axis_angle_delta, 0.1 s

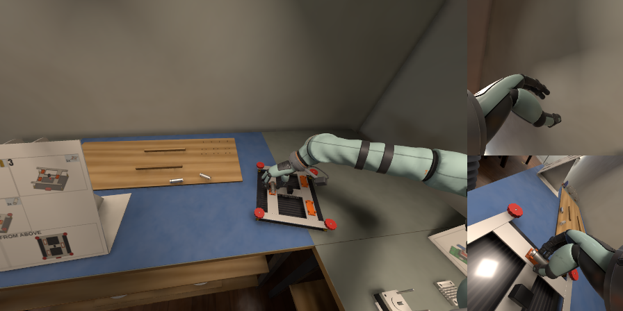R 486 -242 48, 1 -1 -100, 33 94 -1, 20, tips 12 23 104, 19 56 105, 5 56 105. L 566 389 452, 79 22 -57, -55 -16 -82, 43, tips 13 -11 104, 20 -67 106, 5 -67 105. Base. Head -12 30. Camera 190 -19 484, 73 -18 -66, -20 -98 4

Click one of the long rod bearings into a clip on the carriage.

right position: 0.0 0.0 0.2; rotation: 0.18 0.98 0.00 0.6; thumb: 0.0 0.0 0.0; index: 0.0 0.0 0.0; middle: 0.0 0.0 0.0
left position: 0.0 0.0 0.0; gripper: 4.3; thumb: 0.0 0.0 0.0
base: 0.0 0.0 0.0
